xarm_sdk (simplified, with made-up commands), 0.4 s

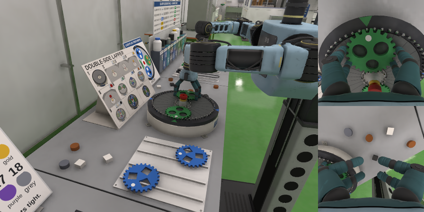R 341 -311 153, 0 1 -100, -72 -69 0, 26, tips 19 -21 109, 19 21 109, -19 21 109, -19 -21 109. L 390 -110 80, 0 0 -100, -96 27 0, 105, tips 18 61 132, 19 -61 132, -19 -55 133, -19 55 133. Base. Camera 376 834 503, 14 -87 -47, -98 -17 3
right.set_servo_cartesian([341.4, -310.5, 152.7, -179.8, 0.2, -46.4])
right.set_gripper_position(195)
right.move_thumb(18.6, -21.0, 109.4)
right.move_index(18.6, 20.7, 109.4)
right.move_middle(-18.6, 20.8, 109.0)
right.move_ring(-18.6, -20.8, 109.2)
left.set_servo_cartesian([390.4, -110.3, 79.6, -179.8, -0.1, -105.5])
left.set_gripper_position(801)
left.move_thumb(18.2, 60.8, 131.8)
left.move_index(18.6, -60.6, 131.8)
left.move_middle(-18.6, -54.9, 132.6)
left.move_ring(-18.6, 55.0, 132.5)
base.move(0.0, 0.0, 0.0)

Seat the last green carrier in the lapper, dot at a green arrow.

right.set_servo_cartesian([341.6, -310.4, 152.6, -179.8, 0.2, -46.4])
right.set_gripper_position(196)
right.move_thumb(18.6, -21.1, 109.4)
right.move_index(18.6, 20.8, 109.3)
right.move_middle(-18.6, 20.5, 109.0)
right.move_ring(-18.6, -20.9, 109.1)
left.set_servo_cartesian([390.6, -110.5, 79.5, -179.8, -0.1, -105.5])
left.set_gripper_position(834)
left.move_thumb(18.3, 64.0, 131.8)
left.move_index(18.6, -63.5, 131.6)
left.move_middle(-18.6, -57.9, 132.3)
left.move_ring(-18.6, 58.4, 132.3)
base.move(-0.1, -0.1, 0.0)
